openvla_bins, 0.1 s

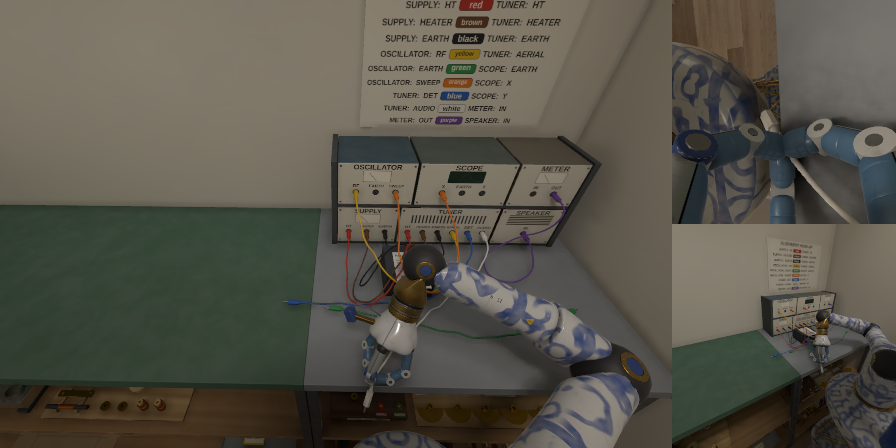R 74 304 591, -33 92 21, 53 -1 85, 0, tips 0 -5 134, 8 3 133, -7 3 133. Base. Head 1 39. Camera 619, 0 -78 -63

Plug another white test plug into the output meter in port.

128 120 124 128 133 134 26 128 128 128 128 128 128 128 128 128 128 128 128 128 128
